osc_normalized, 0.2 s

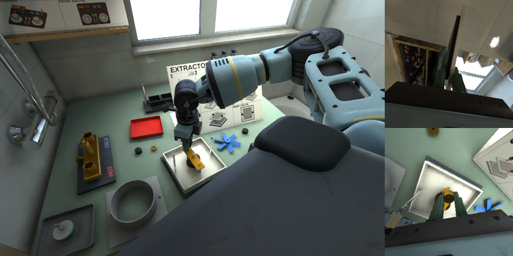R 426 -300 80, 0 0 -100, 54 -84 0, 23. L 211 388 23, 87 -50 0, 0 1 100, 16. Base. Head -39 43. Camera 92 -52 557, 57 -46 -69, -63 -78 0

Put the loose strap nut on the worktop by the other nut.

[0.097, 0.028, 0.116, 0.001, -0.001, -0.136, 1.00, 0.000, 0.000, 0.000, 0.000, 0.000, 0.000, 1.00, 0.000, 0.000, 0.000, 0.000, 0.000]
